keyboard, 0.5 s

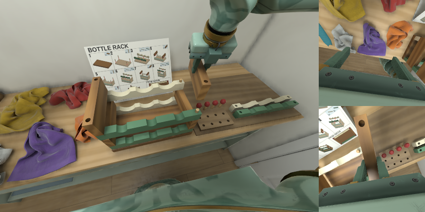R 144 226 340, 2 95 30, 100 -1 -3, 26. L -520 175 192, 0 100 0, 98 0 20, 110. Base. Camera 495, 0 80 61, 100 0 0

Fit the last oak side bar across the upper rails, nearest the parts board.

R> a27 f7 s37 q13 x26
